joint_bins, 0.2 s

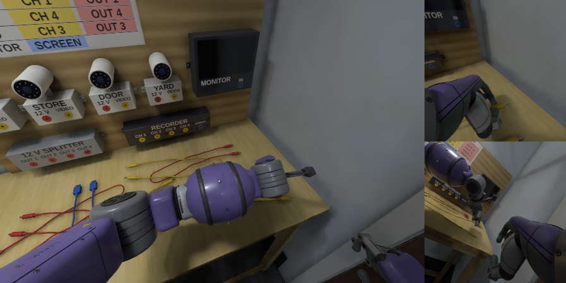R joints -31 6 34 142 80 -26 -51, 287 -300 81, 57 5 -82, 82 7 57, 18, tips 17 24 106, 17 70 108, 6 43 75, -10 40 66. L joints 78 -2 -77 80 11 -68 98, 521 -209 34, 6 -45 -89, -99 -13 0, 1, tips 18 -34 106, 19 -56 108, 6 -45 63, -10 -43 56. Torso joints 408. Base. Head 0 43. Camera 178 0 514, 74 0 -68, 0 -100 0

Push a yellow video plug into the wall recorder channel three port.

128 128 128 128 128 128 128 47 128 128 128 128 128 128 128 128 128 128 128 128 130 129 132 133 132 122 127 0 128 128 128 128 128 128 128 128 128 128 128 128 128 128 128 128 128 128
